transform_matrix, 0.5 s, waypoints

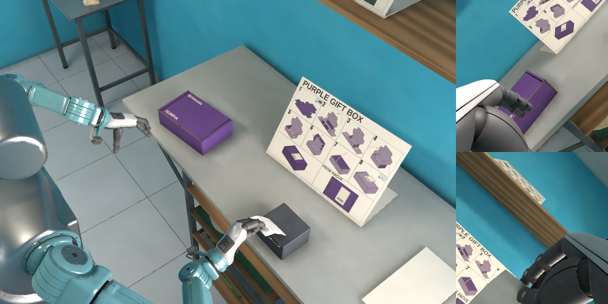R 554 -260 958, 92 1 -40, 40 1 92, 0, tips 16 41 123, 22 51 125, 4 52 125. L 434 228 964, 10 -1 -99, -99 6 -10, 96, tips 15 12 123, 21 -104 125, 4 -107 125. Base. Camera 51 -821 2091, 39 54 -74, 80 -59 -1
right matrix: -0.012 0.399 0.917 0.554 1.000 0.008 0.010 -0.260 -0.003 0.917 -0.399 0.958; gripper: 0.000; thumb: 0.016 0.041 0.123; index: 0.022 0.051 0.125; middle: 0.004 0.052 0.125
left matrix: -0.064 -0.993 0.104 0.434 -0.998 0.063 -0.006 0.228 -0.001 -0.104 -0.995 0.964; gripper: 0.096; thumb: 0.015 0.012 0.123; index: 0.021 -0.104 0.125; middle: 0.004 -0.107 0.125
base: 0.000 0.000 0.000

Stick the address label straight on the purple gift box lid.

right matrix: -0.013 0.361 0.932 0.554 1.000 0.005 0.012 -0.260 0.000 0.933 -0.361 0.978; gripper: 0.001; thumb: 0.017 0.055 0.117; index: 0.020 0.039 0.120; middle: 0.005 0.047 0.122
left index: 0.021 -0.105 0.125
